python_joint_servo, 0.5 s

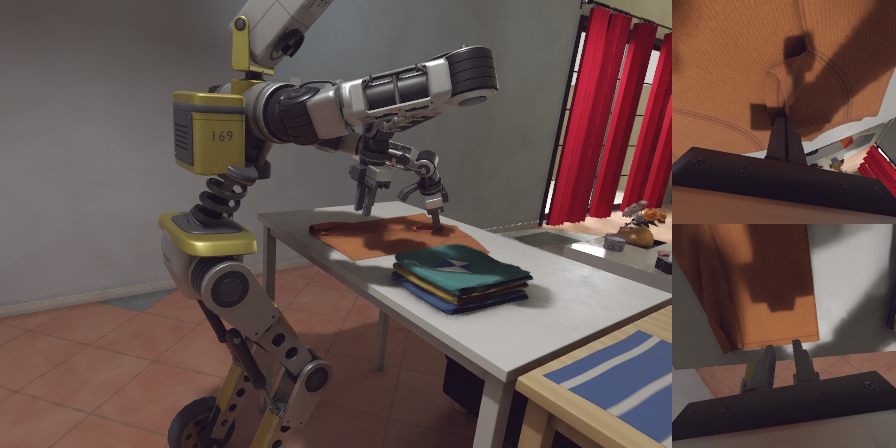R joints 118 51 -124 142 -88 59 -92, 274 -139 877, 0 18 -98, -4 -98 -18, 24. L joints 76 -23 -92 25 -122 66 -162, 598 -104 793, 44 5 -90, 55 77 32, 2. Torso joints 347. Base. Camera -388 -944 1130, 56 78 -28, 82 -57 6
right.servo_j([2.061, 0.884, -2.172, 2.478, -1.531, 1.029, -1.612])
right.gripper.move(0.024)
left.servo_j([1.323, -0.404, -1.608, 0.439, -2.138, 1.159, -2.833])
left.gripper.move(0.002)
torso.move(0.347)
base.move(0.000, 0.000, 0.000)

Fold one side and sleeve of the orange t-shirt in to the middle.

right.servo_j([2.064, 0.885, -2.170, 2.479, -1.525, 1.031, -1.614])
left.servo_j([1.311, -0.411, -1.575, 0.428, -2.184, 1.168, -2.835])
left.gripper.move(0.000)
torso.move(0.345)
